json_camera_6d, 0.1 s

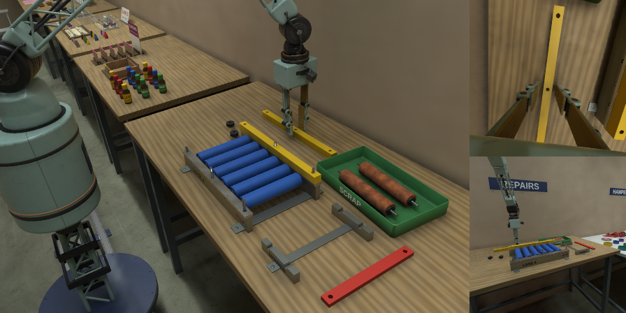R 214 -109 1392, 9 84 54, -87 33 -37, 44. Base. Camera 715, -10 -84 -54
{"arm": {"position": [0.214, -0.109, 1.392], "rotation": [0.492, 0.431, -0.756, -0.866, 0.333, -0.374], "gripper": 0.044}, "base": [0.000, 0.000, 0.000]}

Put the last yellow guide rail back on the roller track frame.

{"arm": {"position": [0.214, -0.103, 1.395], "rotation": [0.492, 0.430, -0.757, -0.866, 0.334, -0.373], "gripper": 0.044}, "base": [0.000, 0.000, 0.000]}
